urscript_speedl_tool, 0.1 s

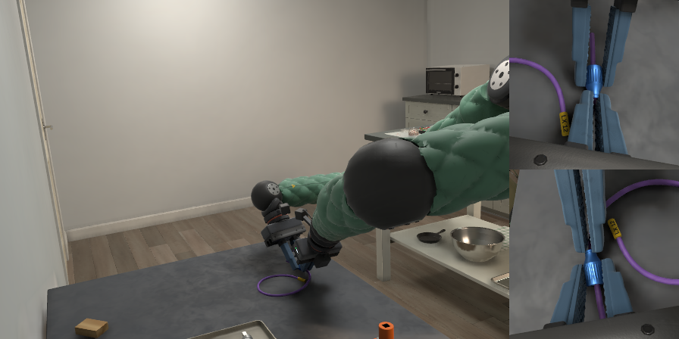R 76 549 1224, 34 78 -53, -84 0 -55, 18. L 94 542 1191, -24 75 61, 93 0 36, 5. Base. Camera 572, -2 23 97, 100 8 0

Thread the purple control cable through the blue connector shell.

speedl(in_tool([-0.011, 0.000, 0.014, 0.00, 0.00, 0.00]), a=5) # right
rq_move(255) # right
speedl(in_tool([-0.011, 0.000, 0.014, 0.00, 0.00, 0.00]), a=5) # left
rq_move(255) # left
set_base([0.000, 0.000, 0.00])
